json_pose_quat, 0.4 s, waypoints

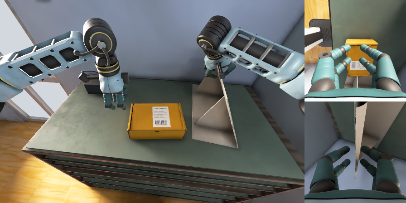R 594 -287 1051, 39 -53 -76, 20 85 -49, 24, tips 18 -20 131, 19 20 131, -19 20 131, -19 -20 131. L 442 119 1013, 4 0 -100, 100 3 4, 21, tips 18 19 131, 19 -18 131, -19 -18 131, -19 18 131. Base. Head 0 45. Camera 135 0 1328, 70 0 -71, 0 -100 0
{"right": {"position": [0.594, -0.287, 1.051], "rotation": [0.219, 0.041, 0.936, -0.272], "gripper": 0.024, "thumb": [0.018, -0.020, 0.131], "index": [0.019, 0.020, 0.131], "middle": [-0.019, 0.020, 0.131], "ring": [-0.019, -0.020, 0.131]}, "left": {"position": [0.442, 0.119, 1.013], "rotation": [0.014, 0.697, 0.717, 0.015], "gripper": 0.021, "thumb": [0.018, 0.019, 0.131], "index": [0.019, -0.018, 0.131], "middle": [-0.019, -0.018, 0.131], "ring": [-0.019, 0.018, 0.131]}, "base": [0.000, 0.000, 0.000], "head": [-0.001, 0.786]}

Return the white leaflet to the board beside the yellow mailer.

{"right": {"position": [0.592, -0.257, 1.109], "gripper": 0.025, "thumb": [0.018, -0.020, 0.130], "index": [0.019, 0.021, 0.131], "middle": [-0.019, 0.021, 0.131]}, "left": {"position": [0.443, 0.119, 1.013], "gripper": 0.019, "ring": [-0.019, 0.019, 0.131]}, "head": [-0.002, 0.786]}
